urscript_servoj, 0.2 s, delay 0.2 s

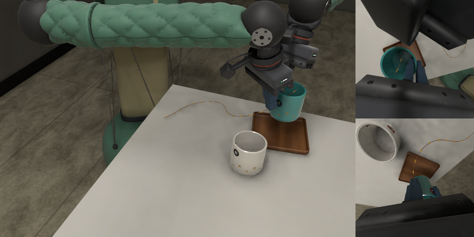R joints 91 7 -84 73 -82 82 -37, 852 224 938, -6 29 -96, -98 -20 0, 0. L joints 99 56 -95 106 97 -71 -11, 801 259 940, 19 -28 -94, -87 -50 -2, 7. Torso joints 537. Camera 1415 -110 1373, -78 15 -61, 20 98 0
servoj([1.5810, 0.1298, -1.4665, 1.2702, -1.4246, 1.4274, -0.6404]) # right
rq_move(255) # right
servoj([1.7194, 0.9784, -1.6503, 1.8495, 1.6930, -1.2458, -0.1883]) # left
rq_move(238) # left
set_torso([0.537])

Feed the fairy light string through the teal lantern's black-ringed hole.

servoj([1.5407, 0.1335, -1.4898, 1.2764, -1.4534, 1.3879, -0.6467]) # right
servoj([1.6840, 0.9801, -1.6836, 1.8562, 1.6532, -1.1891, -0.1868]) # left
rq_move(255) # left
set_torso([0.536])
